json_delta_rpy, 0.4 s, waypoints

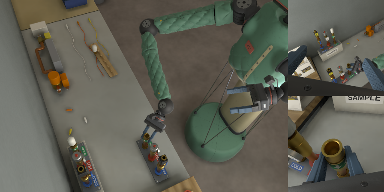R 805 90 137, 73 42 -54, 50 -87 0, 34. L 567 260 661, 83 -42 -38, -55 -75 -38, 110. Base. Camera 1135 555 1523, -27 -44 -86, -90 43 6

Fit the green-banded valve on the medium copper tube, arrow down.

{"right": {"position": {"x": 0.0, "y": -0.7, "z": -21.1}, "rotation": {"roll": -0.1, "pitch": 0.1, "yaw": -0.1}, "grip": 0.22}, "left": {"position": {"x": -0.2, "y": 0.0, "z": 0.0}}, "base": {"forward": -0.1, "left": 0.1, "turn_left": 0.0}}
